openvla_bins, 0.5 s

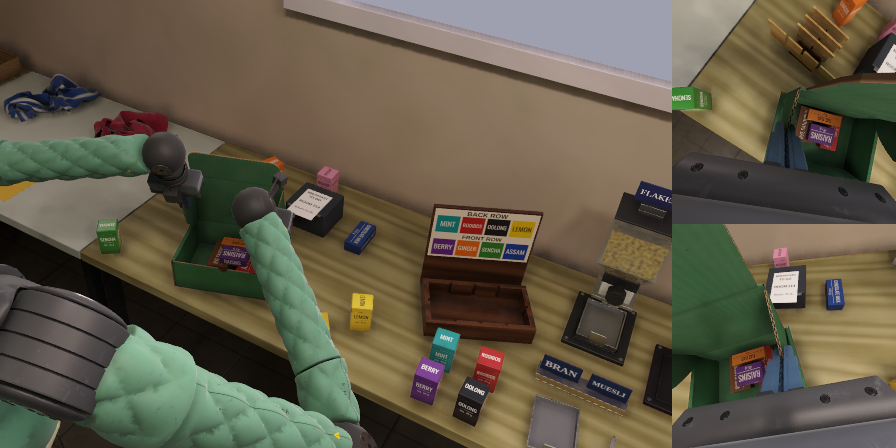R -139 -1 1516, 11 14 98, 97 20 -14, 2. L -351 -49 1540, 1 46 89, 99 12 -7, 2. Base. Camera 1143, 5 -77 -63

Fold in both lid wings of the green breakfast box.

123 159 129 189 138 120 7 122 159 125 187 138 121 7 128 128 128
